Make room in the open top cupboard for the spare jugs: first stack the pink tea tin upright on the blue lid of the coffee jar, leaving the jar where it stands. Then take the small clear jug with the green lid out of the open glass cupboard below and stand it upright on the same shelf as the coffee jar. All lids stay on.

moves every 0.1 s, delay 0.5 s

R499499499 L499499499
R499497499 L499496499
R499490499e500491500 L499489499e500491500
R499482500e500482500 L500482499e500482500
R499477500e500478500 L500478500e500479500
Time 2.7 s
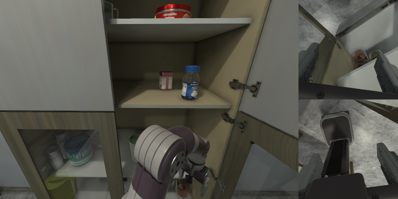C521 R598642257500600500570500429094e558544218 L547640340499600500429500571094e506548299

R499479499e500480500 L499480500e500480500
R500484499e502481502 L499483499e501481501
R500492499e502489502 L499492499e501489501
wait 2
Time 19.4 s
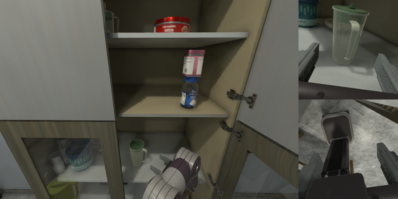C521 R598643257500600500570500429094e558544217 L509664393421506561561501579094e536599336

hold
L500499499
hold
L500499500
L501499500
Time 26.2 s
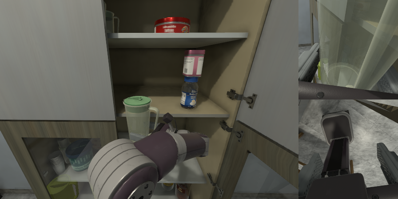C521 R598643257500600500570500429094e558544218 L488570353413510549549501587086e489544282

L506490535501508501500
L508495544501509501500
L509501549501509501500
L509505551501508500500
L509506546501507500500
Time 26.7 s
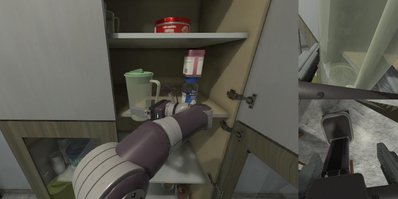C521 R598643257500600500570500429094e559544218 L490547360419510558559500581086e487544280

L508505537501506501500
L505503527501505501500
L503501517501504500500
L502499510
L501499506
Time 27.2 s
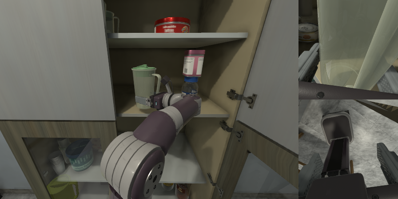C521 R598643257500600500570500429094e558544218 L493546384428510569569500572086e495544290

hold
L500499500
hold
hold
hold
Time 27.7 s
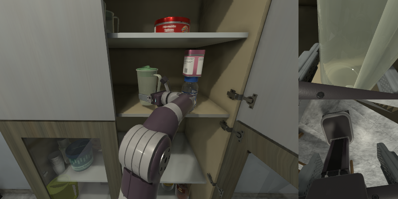C521 R598643257500600500570500429094e558544218 L496548398433509574574500567086e499546297

hold
L499499498
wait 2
L499503498
L499507498
L500509499
L500508499
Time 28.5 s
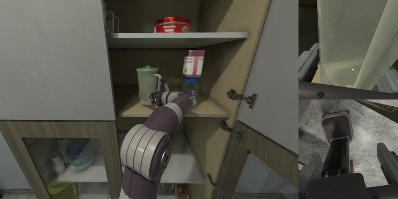C521 R598643257500600500570500429094e558544218 L496548399434509574575500567086e499546298

L499505498
L499502498500500500510
hold
L499501499
hold
hold
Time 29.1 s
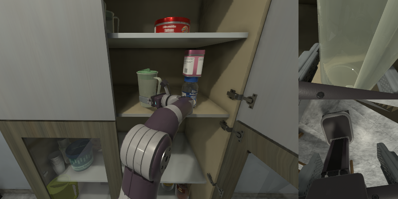C521 R598643257500600500570500429094e558544218 L496552399434509574575500567086e499546298

hold
L505499493
L510499486
L513499483
L514499483
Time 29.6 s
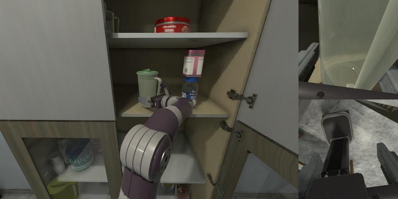C521 R598643257500600500570500429094e558544218 L496553399434509574575500567094e499546298

L514498482
L515498481
L519497477499500500500
L523495473
L523494472
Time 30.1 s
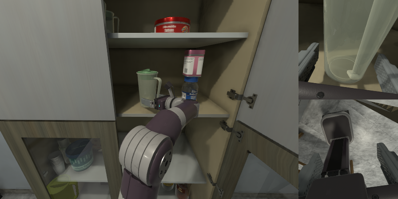C521 R598643257500600500570500429094e558544218 L501553394434509574575500567094e499546296

L521495474
L516496479
L511497486
L505498493
hold
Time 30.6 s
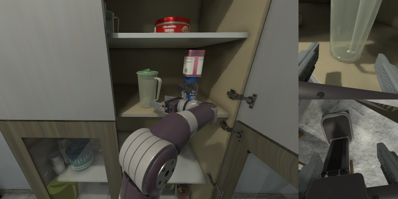C521 R598643257500600500570500429094e558544218 L512551382434509575575500566094e500545292

L499500500
hold
hold
hold
hold
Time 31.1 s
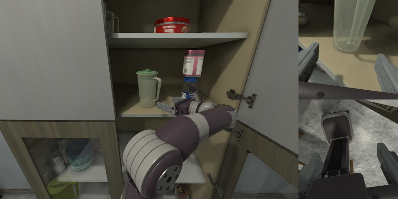C521 R598643257500600500570500429094e558544218 L518550374434509575575500566094e501545291

hold
hold
hold
hold
hold
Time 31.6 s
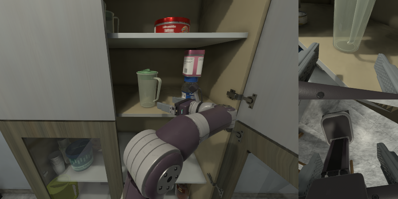C521 R598643257500600500570500429094e558544218 L518550374434509574575500566094e502545291

hold
hold
hold
hold
hold
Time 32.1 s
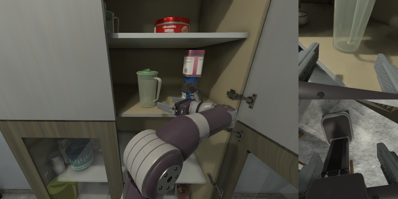C521 R598643257500600500570500429094e558544218 L518550374434509574575500566094e502545291

done
